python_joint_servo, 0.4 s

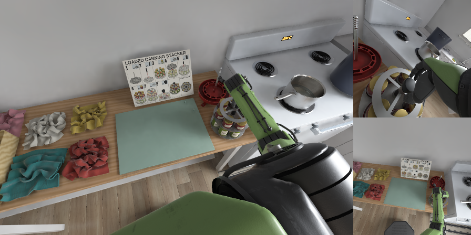R joints 11 38 78 -87 78, 446 -540 225, -4 -2 -100, 7 -100 1, 50, tips 15 14 125, 23 79 126, 6 79 126, -10 40 66. Torso joints 945. Base. Head -25 57. Camera 113 -30 887, 49 -23 -84, -42 -91 0
arm.servo_j([0.200, 0.668, 1.365, -1.512, 1.368])
arm.gripper.move(0.050)
arm.move_thumb(0.015, 0.014, 0.125)
arm.move_index(0.023, 0.079, 0.126)
arm.move_middle(0.006, 0.079, 0.126)
arm.move_ring(-0.010, 0.040, 0.066)
torso.move(0.945)
base.move(0.000, 0.000, 0.000)
head.move(-0.437, 0.996)

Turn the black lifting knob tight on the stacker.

arm.servo_j([0.127, 0.687, 1.436, -1.347, 0.909])
arm.gripper.move(0.036)
arm.move_thumb(0.015, 0.022, 0.125)
arm.move_index(0.023, 0.072, 0.126)
arm.move_middle(0.006, 0.070, 0.126)
arm.move_ring(-0.010, 0.040, 0.065)
